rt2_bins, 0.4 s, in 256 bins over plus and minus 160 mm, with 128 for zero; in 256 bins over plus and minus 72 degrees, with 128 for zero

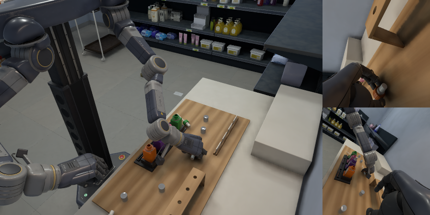R 459 -356 229, 12 32 -94, 32 88 34, 25, tips 15 19 125, 15 74 126, 6 44 74, -10 40 66, -22 39 59. L 589 20 27, -9 49 -87, -98 -20 -1, 25, tips 15 -24 125, 23 -64 126, 6 -64 125, -10 -40 66, -22 -40 59. Base. Camera 859 -578 803, -45 63 -63, 84 55 -5

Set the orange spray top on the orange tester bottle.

0 128 128 128 128 128 128 190 128 128 128 128 128 128 128 128 128 128 128 128 128 128 128 129 125 139 128 128 128 237 129 118 125 127 133 126 128 133 126 128 128 125 129 128 126 128 128 128
